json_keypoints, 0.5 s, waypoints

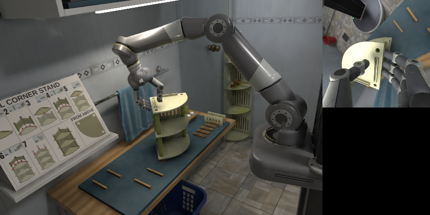R 621 -40 329, -28 -19 -94, 81 48 -34, 37, tips 0 -31 176, 30 29 178, 0 29 178, -30 29 178. Base. Camera 100 949 802, 40 -82 -42, -91 -40 -9
{"arm": {"points": [654.9, -16.7, 442.2, 598.0, -53.6, 339.1, 644.1, -25.8, 319.6], "thumb": [0.0, -31.3, 175.6], "index": [30.3, 29.5, 177.8], "middle": [0.0, 29.2, 178.1], "ring": [-30.3, 29.4, 177.9]}, "base": [0.0, 0.0, 0.000]}

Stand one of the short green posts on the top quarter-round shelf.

{"arm": {"points": [654.4, -17.1, 458.1, 597.2, -54.3, 355.1, 644.4, -25.9, 335.3], "thumb": [0.0, -32.3, 175.6], "index": [30.3, 30.5, 177.8], "middle": [0.0, 29.4, 178.0], "ring": [-30.3, 30.4, 177.9]}}
